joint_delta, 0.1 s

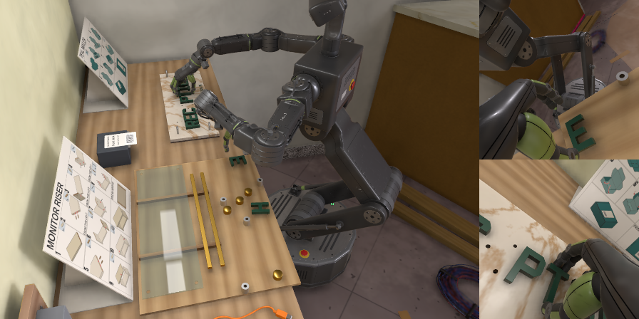R joints 84 0 -86 50 78 -52 8, 626 97 34, 0 1 -100, 73 69 1, 53, tips 15 12 124, 24 80 125, 6 80 125, -10 43 56, -22 42 51. L joints 78 103 -75 126 129 -103 -106, 180 371 90, -1 0 -100, 70 71 -1, 70, tips 15 -5 125, 24 -89 125, 6 -89 125, -10 -40 66, -21 -39 59. Torso joints 327. Base. Camera -381 1338 984, 38 -66 -65, -86 -51 1

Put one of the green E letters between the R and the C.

R499501500503499498501504t500497500i500503500m500503500r500499500l500500500 L500500501501500500501501t500500500i500500500m500500500r500500500l500500500 B500500500
